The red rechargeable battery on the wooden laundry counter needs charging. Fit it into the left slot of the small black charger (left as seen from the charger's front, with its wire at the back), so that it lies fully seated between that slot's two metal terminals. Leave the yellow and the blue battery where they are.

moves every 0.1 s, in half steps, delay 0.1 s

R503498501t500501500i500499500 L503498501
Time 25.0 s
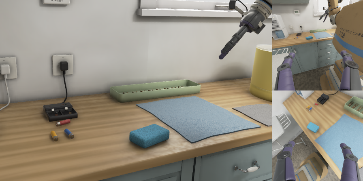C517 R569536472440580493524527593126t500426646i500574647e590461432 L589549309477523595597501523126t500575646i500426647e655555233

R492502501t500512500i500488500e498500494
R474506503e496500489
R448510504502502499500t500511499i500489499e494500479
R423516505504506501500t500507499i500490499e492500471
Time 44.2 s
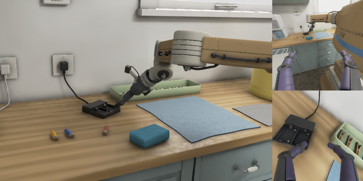C517 R491593521441568543540478589055t500463646i500534647e538529438 L588549309478523595597501523126t500575646i500426647e656555233

R492436450487512498500t500502500i500499500e500444460
R489444434473526497500t500508499i500495498e504436454
R485458424462538495500t500510500i500496500e509436461
R485470424457546492500t500512500
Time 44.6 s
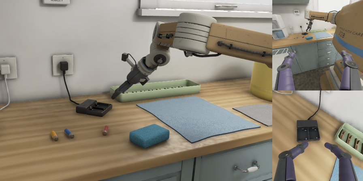C517 R489582509447574541551489585042t500467646i500526646e538518430 L588549309478523595597501523126t500575646i500426647e656555233

R486480426456550490500t500503501i500500501
R485490429458554490500t500503499i500493498
R485496429459556487500t500503500i500499500
R487500430465558485500t500505499i500494499
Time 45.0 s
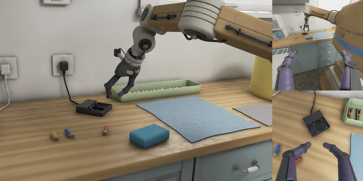C517 R486580494466588532579508561030t500474646i500521646e540508427 L588549309478523595597501523126t500575646i500426647e656555233

R488504432469558484500t500508498i500491497
R487512430470558483500t500499500i500501500
R487516430475556484500t500499501i500504501
R489522434482550485500
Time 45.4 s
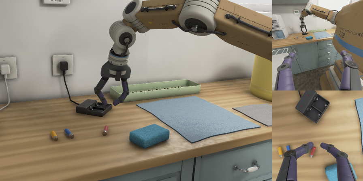C517 R483582479488597521597507522021t500479645i500517645e542505435 L588549309477523595597501523126t500575646i500426647e656555233

R492528441487540488500
R497530456491524493500
R500530470
R502524482
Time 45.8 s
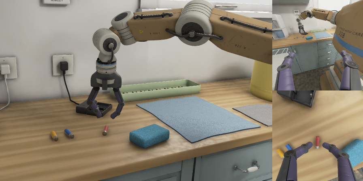C517 R481589468500599514600500497027t500478646i500521646e541512443 L588549309477523595597501523126t500575646i500426647e656555233

R504516492500500500500
R506508498
hold
R504498499
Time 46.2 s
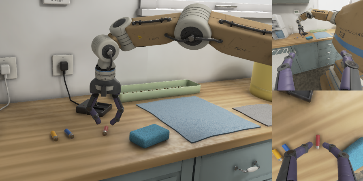C517 R481592466501599514600500496027t500478646i500521646e540515442 L588549309477523595597501523126t500575646i500426647e656555233

hold
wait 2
R506498498
R505504496
R505506496
